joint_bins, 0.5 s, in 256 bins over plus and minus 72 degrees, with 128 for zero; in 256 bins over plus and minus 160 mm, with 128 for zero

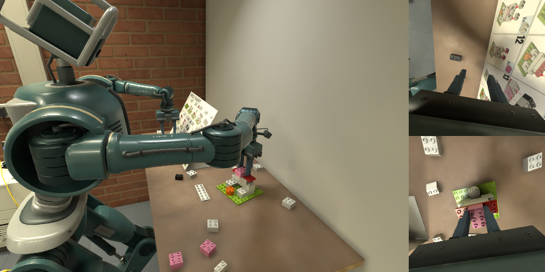R joints 88 9 -94 62 -90 86 -142, 550 -26 848, -1 0 -100, 27 -96 0, 30. L joints 99 90 -104 121 -93 85 -62, 336 402 855, -1 0 -100, 100 -5 -1, 48. Torso joints 317. Base. Camera 191 -659 1287, 28 88 -39, 95 -30 0

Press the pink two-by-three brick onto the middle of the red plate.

128 128 128 128 128 128 128 105 128 128 128 128 128 128 128 112 128 128 128 128
